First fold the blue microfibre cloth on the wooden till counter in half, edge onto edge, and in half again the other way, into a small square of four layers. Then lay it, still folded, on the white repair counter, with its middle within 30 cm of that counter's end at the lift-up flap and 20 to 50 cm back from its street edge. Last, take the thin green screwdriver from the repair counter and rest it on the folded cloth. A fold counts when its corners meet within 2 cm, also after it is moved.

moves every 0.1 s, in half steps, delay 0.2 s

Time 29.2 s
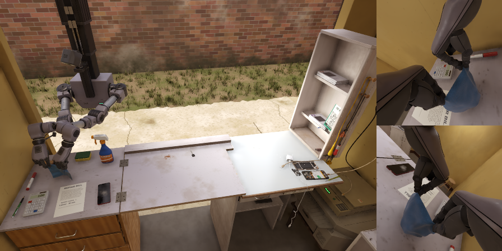C535 R296738482498600498538499408000t515537625i521549625m505547625r488543556l472540551e281725577 L321738479502600498552500585000t513459625i521450626m505454625r488457556l472460550e340712576

hold
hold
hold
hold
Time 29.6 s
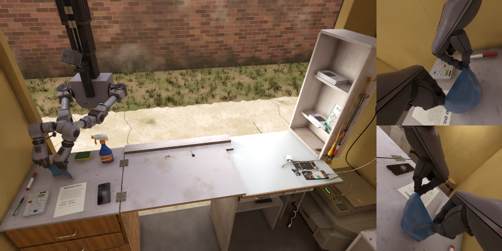C535 R296738482498600498538499408000t515537625i521549625m505547625r488543556l472540551e281725577 L321738479502600498552500585000t513459625i521450626m505454625r488457556l472460550e340712576

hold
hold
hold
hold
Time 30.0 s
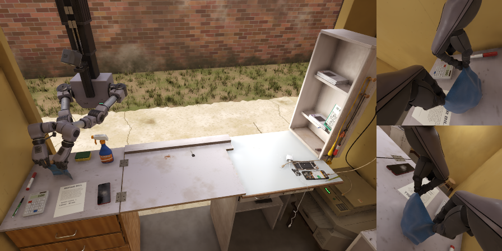C535 R296738482498600498538499408000t515537625i521549625m505547625r488543556l472540551e281725577 L321738479502600498552500585000t513459625i521450626m505454625r488457556l472460550e340712576

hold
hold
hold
R501512511506500499500 L502512513504500500500
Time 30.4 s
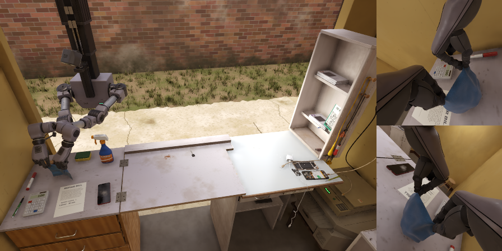C535 R296738482498600498538499408000t515537625i521549625m505547625r488543556l472540551e281725577 L321738479502600498552500585000t513459625i521450626m505454625r488457556l472460550e340712576

R503524525511500499500 L503524525511500499500
R505522538517500499500 L505524538519500498500
R505514544523500498500 L504514542522500496500
R504512542527500496500 L504512542525500497500
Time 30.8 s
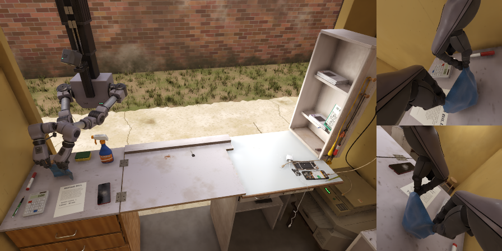C535 R296741485498600502538503408000t515537625i521549625m505547625r488543556l472540551e281726577 L321741482502600502552497585000t513459625i521450626m505454625r488457556l472460550e340715577

R503516539526500499500 L505516539525500497500
R505522538525500497500 L505522538525500497500
R506526535523500498500 L506528535525500497500
R503532530521500499500 L504532531521500497500
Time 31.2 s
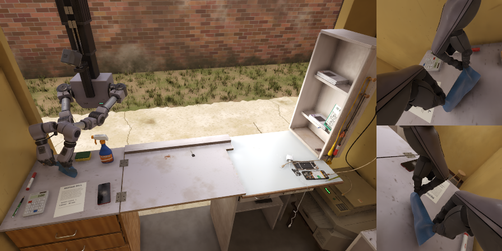C535 R297744495500598521538519410000t515537625i521549625m505547625r488543556l472540551e282728578 L322744492505598520552480583000t513459625i521450626m505454625r488457556l472460550e340717577

R503534525519500498500 L504534527519500498500
R503536525519500498500 L503536525519500498500
R501532521514500498500 L503532521515500499500
R502520513509500500500 L502520513509500500500
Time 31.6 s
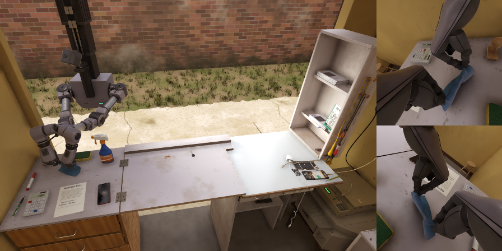C535 R298751502502594535539532413000t515537625i521549625m505547625r488543556l472540551e281730578 L323751499507594535552467579000t513459625i521450625m505454625r488457556l472460550e340718577

R500508504504500500500
hold
hold
hold
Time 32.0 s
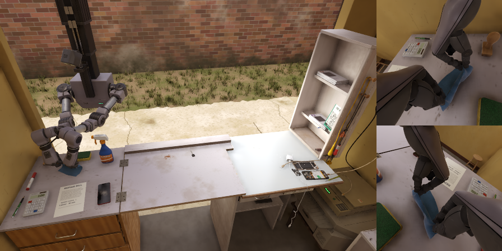C535 R298754504502591541539537416000t515537625i521549625m505547625r488543556l472540551e281731579 L323754501507591540551463577000t514459625i521450625m505454625r488457556l472460550e340719577

R497502495496502500500 L498504490496502500500
R495506489494504501500 L493506481489506501500
R491510486494504501500 L492508477485508501500
R492512488494504501500 L492508477484508503500
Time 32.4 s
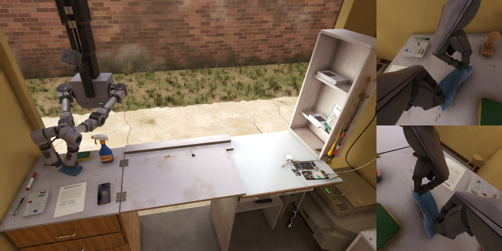C535 R298755503502592539538535415000t515537625i521549625m505547625r488543556l472540551e281731579 L323755500507592538552464577000t514459625i521450625m505454625r488457556l472460550e340718577

R494512487494504501500 L493510477486506502500
R495512489494504501500 L494512478486506502500
R495510489494504501500 L494512478487506502500
R496510491496504500500 L494512483488506503500
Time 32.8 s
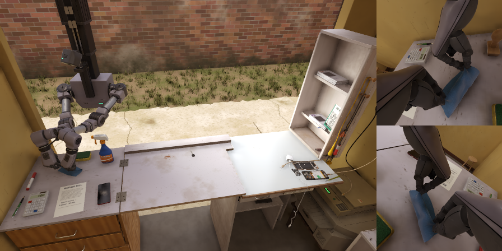C535 R297757501503593536536532412000t515537625i521549625m505547625r488543555l472540551e281732579 L321756496507595529556472578000t514459625i521450625m505454625r488457556l472460550e340718577

R497506495 L498506490492504502500
hold
L499500498
hold
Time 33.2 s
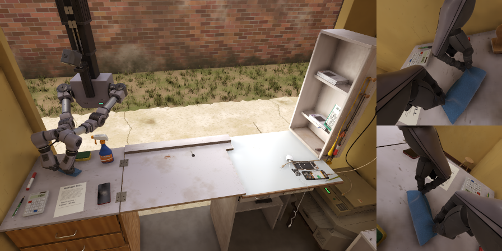C535 R296759499504594533533530411000t515537625i521549625m505547625r488543556l472540551e280733579 L320759492507597521560479577000t514459625i521450625m505454625r488457556l472460550e340720578

hold
hold
R503504505503500501500 L503504505502500499500
R503508512504500500500 L505508511504502500500
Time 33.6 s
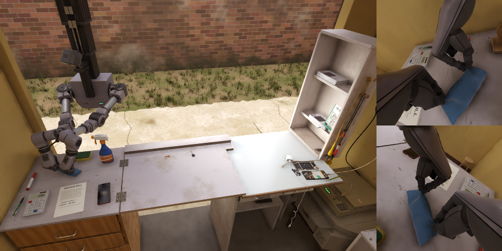C535 R296759499504594533533530411000t515537625i521549625m505547625r488543555l472540551e280734579 L320759492507598521560479577000t514459625i521450625m505454625r488457556l472460550e340719578

R505510515506500499500 L504512514506502499500
R505510515506500499500 L504510514505502497500
R504510514508500498500 L503510512504502498500
R504512514508500498500 L505510511504502500500
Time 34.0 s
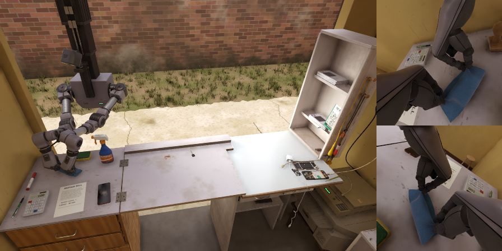C535 R297760502504593536533533412000t515537625i521549625m505547625r488543556l472540551e281735580 L321761494508597524560476576000t514459625i521450625m505454625r488457556l472460550e340721578

R503512512508500498500 L504512509506502499500
R505512511508500498500 L503512507
R501508506 L502508504502502499500
hold
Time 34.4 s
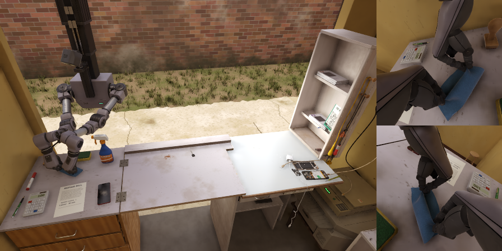C535 R298763504505591541534537413000t515537625i521549625m505547625r488543556l472540551e281736581 L322763496509596527561473574000t514459625i521450625m505454625r488457556l472460550e340723578

hold
hold
R500502500502500499500 L501502502502502499500
R501506502 L502506504
R501506502503502501500 L503506505502502499500
